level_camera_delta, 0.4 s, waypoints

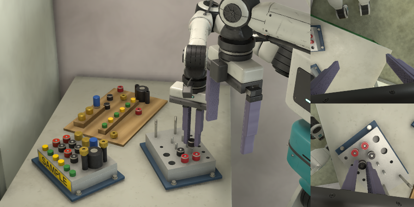R 113 794 1259, 0 100 0, -90 0 43, 21. L 155 550 909, 0 100 0, 40 0 -91, 128. Base. Camera 894, 0 47 88, 100 -1 0

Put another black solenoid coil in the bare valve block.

R500510500500500500491 B500500500
